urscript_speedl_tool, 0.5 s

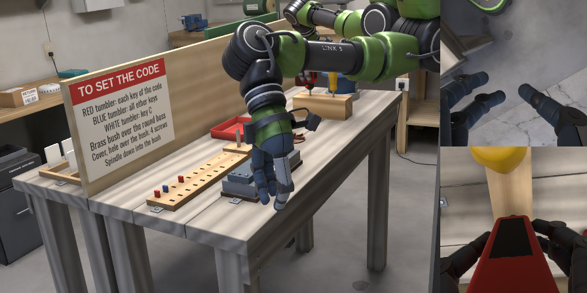R 276 347 1587, 0 100 0, -56 0 -83, 42, tips 0 -30 145, 12 29 146, -12 30 146. L 56 339 667, 0 100 0, 28 0 -96, 24, tips 0 14 145, 12 -38 146, -12 -16 146. Base. Camera 490, -3 34 94, 100 10 0

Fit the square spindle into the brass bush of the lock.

speedl(in_tool([0.000, 0.000, -0.042, 0.00, 0.00, 0.00]), a=5) # right
rq_move(90) # right
set_thumb([0.000, -0.036, 0.000]) # right
set_index([0.000, 0.035, 0.000]) # right
set_middle([0.000, 0.033, 0.000]) # right
speedl(in_tool([0.000, 0.000, 0.000, 0.00, 0.00, 0.00]), a=5) # left
rq_move(205) # left
set_thumb([0.000, 0.000, 0.000]) # left
set_index([0.000, 0.000, 0.000]) # left
set_middle([0.000, 0.000, 0.000]) # left
set_base([0.000, 0.000, 0.000])
